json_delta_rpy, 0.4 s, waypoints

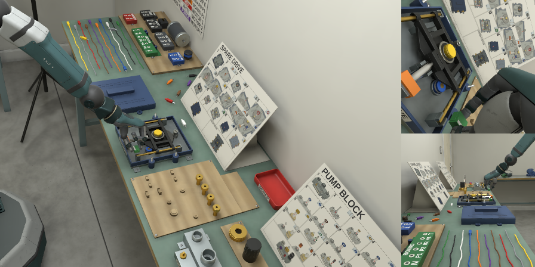R 440 558 75, 40 0 -92, 14 99 7, 6, tips 15 31 124, 16 59 126, 6 44 68. Base. Camera 1372 73 1109, -58 47 -67, 53 84 12

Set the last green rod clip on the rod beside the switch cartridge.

{"arm": {"position": {"x": -0.7, "y": 5.8, "z": -19.4}, "rotation": {"roll": 0.5, "pitch": -0.2, "yaw": 0.3}, "grip": 0.00, "thumb": {"thumb_x": 0.9, "thumb_y": 4.4, "thumb_z": -1.1}, "index": {"index_x": 0.7, "index_y": -4.5, "index_z": -1.9}, "middle": {"middle_x": 0.2, "middle_y": 0.0, "middle_z": -0.3}}}
